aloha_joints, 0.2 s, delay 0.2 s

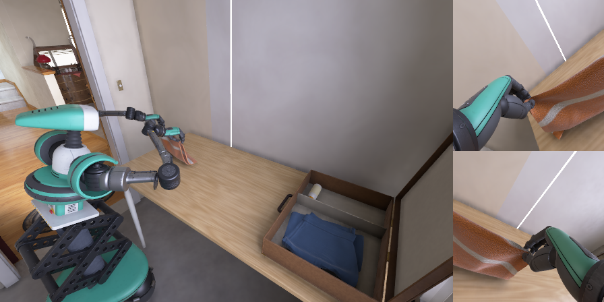R joints 98 51 -62 124 35 -97 74, 602 -170 181, 38 -6 -92, 89 -26 38, 0, tips 18 44 122, 22 61 127, 3 58 126, -13 51 122, -27 52 109. L joints 128 46 -98 107 56 -52 64, 663 71 181, 36 -16 -92, -90 22 -38, 0, tips 20 -48 121, 16 -62 126, 4 -53 124, -12 -51 122, -28 -53 110. Torso joints 98. Base. Camera -156 -1104 785, 69 52 -50, 60 -80 -1
[2.242, 0.802, -1.703, 1.872, 0.975, -0.914, 1.116, 0.00, 0.020, -0.048, 0.121, 0.016, -0.062, 0.126, 0.004, -0.053, 0.124, -0.012, -0.051, 0.122, -0.028, -0.053, 0.110, 1.713, 0.884, -1.077, 2.164, 0.607, -1.686, 1.290, 0.00, 0.018, 0.044, 0.122, 0.022, 0.061, 0.127, 0.003, 0.058, 0.126, -0.013, 0.051, 0.122, -0.027, 0.052, 0.109, 0.098, 0.000, 0.000, 0.000]

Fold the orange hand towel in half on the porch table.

[2.258, 0.716, -1.665, 1.716, 1.039, -0.896, 1.030, 0.00, 0.020, -0.072, 0.108, 0.020, -0.038, 0.117, 0.004, -0.047, 0.121, -0.012, -0.050, 0.122, -0.028, -0.053, 0.110, 1.774, 0.839, -1.057, 2.034, 0.611, -1.650, 1.208, 0.00, 0.019, 0.071, 0.107, 0.019, 0.037, 0.117, 0.004, 0.048, 0.121, -0.013, 0.051, 0.122, -0.027, 0.052, 0.109, 0.099, 0.000, 0.000, 0.000]
